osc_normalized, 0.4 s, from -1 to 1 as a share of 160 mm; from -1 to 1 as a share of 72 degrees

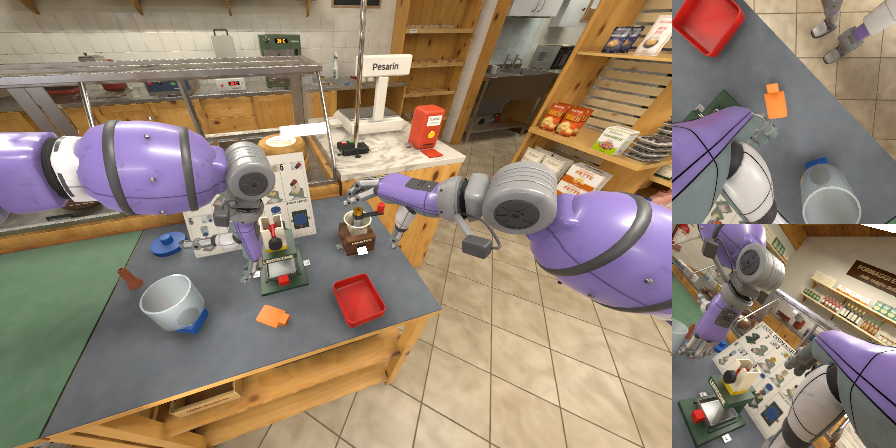R 459 -68 317, 28 38 -88, 53 70 47, 96, tips 15 -12 123, 21 106 124, 4 106 125, -13 107 122. L 423 240 237, -11 84 -53, -9 52 85, 96, tips 15 24 116, 21 -117 118, 4 -117 119, -13 -116 116. Base. Head 0 41. Camera 134 -1 596, 75 0 -66, 0 -100 0

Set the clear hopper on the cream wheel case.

[0.000, 0.000, 0.000, 0.000, 0.000, 0.000, -1.00, 0.000, 0.000, 0.000, 0.000, 0.000, 0.000, 0.000, 0.000, 0.000, 0.000, 0.000, 0.000, -0.036, 0.271, -0.082, -0.248, 0.008, -0.193, -1.00, 0.000, 0.009, -0.008, 0.000, 0.028, 0.011, 0.000, 0.018, 0.004, 0.000, 0.000, 0.000, 0.000, 0.000, 0.000, 0.000, 0.000]
